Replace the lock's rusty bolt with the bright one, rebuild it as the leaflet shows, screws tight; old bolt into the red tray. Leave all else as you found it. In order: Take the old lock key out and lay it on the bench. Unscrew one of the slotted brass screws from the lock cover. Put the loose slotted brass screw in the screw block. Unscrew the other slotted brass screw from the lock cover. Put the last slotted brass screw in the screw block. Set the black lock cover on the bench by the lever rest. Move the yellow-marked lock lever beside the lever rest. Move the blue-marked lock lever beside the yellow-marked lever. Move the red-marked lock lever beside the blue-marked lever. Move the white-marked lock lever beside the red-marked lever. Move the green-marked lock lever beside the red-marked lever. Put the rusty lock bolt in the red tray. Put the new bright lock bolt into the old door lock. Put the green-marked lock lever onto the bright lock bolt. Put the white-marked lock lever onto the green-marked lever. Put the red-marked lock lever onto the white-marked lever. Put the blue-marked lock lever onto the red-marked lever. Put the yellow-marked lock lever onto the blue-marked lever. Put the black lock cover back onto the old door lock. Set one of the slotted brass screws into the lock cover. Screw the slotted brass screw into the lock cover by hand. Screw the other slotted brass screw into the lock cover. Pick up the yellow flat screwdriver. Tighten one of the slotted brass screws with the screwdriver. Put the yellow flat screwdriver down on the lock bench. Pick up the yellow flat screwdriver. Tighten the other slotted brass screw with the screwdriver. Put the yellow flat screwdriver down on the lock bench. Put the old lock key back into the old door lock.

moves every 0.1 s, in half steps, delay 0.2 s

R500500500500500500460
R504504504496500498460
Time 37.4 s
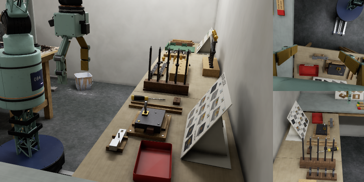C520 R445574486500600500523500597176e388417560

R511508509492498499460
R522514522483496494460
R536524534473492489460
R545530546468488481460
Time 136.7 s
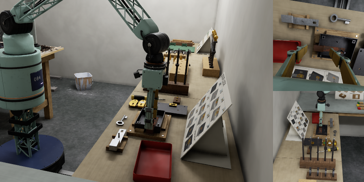C520 R524626505500600500523500597104e445472559

R500532500
R500522500
R500514500
R500506500
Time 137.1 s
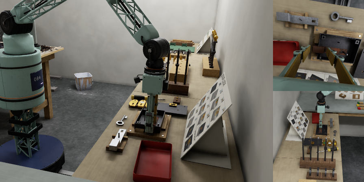C520 R524633505500600500523500597069e447476558

hold
hold
hold
R500500500500500500460
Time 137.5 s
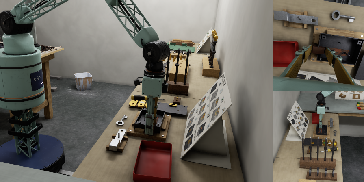C520 R524635505500600500523500597067e447477557

R500500500500500500460
R500500500500500500460
R500500500500500500460
R500500500500500500460
R500500500500500500490
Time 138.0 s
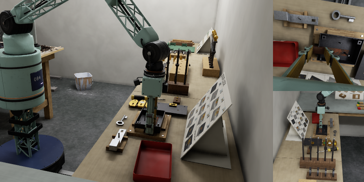C520 R524635505500600500523500597051e447477557

R500496502500500500490
R500488504500500500490
R500470504
R502450504
R499434488
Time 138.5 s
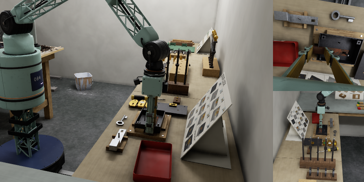C520 R524633506500600500523500597051e447476558

R494428464
R491446435502498502500
R489474411
R487498399500496500500
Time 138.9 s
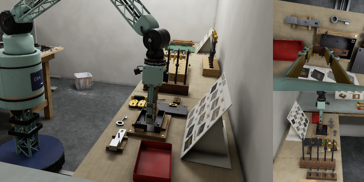C520 R524620501500600499523501597051e444470559

R485502397500496498500
R487498397498496496500
R485498397
R485500397496496498500
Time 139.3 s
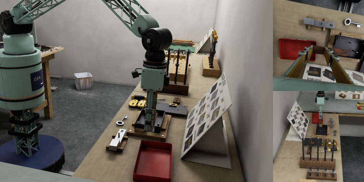C520 R521618480499600501520499598051e441479547

R485500397
R485502397498496498500
R487506399498496498500
R489522411
